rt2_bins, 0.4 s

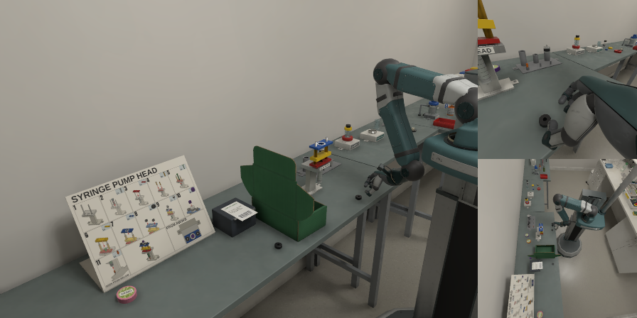R 68 -357 41, 44 -43 -79, -69 -73 1, 23, tips 16 20 106, 17 73 108, 6 44 74. Base. Camera 1136 545 763, -44 -81 -39, -87 50 -4

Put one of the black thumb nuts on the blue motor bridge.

0 127 129 126 128 127 128 192 128 128 128 128 128 128 128 128 128 128 128 128
